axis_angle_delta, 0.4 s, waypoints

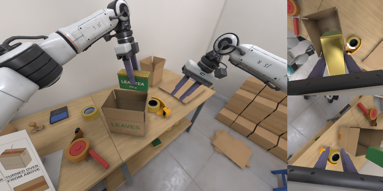R 543 -136 283, 7 40 -91, 15 90 41, 40. L 583 79 348, -3 -18 -98, 98 -17 0, 57. Base. Camera 155 7 589, 78 5 -63, 7 -100 0

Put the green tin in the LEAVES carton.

right position: 0.0 -0.2 0.0; rotation: 0.90 -0.30 -0.31 0.2
left position: 0.1 -0.2 0.1; rotation: 0.94 0.32 -0.12 0.2; gripper: 4.6
base: -1.6 -0.1 4.9
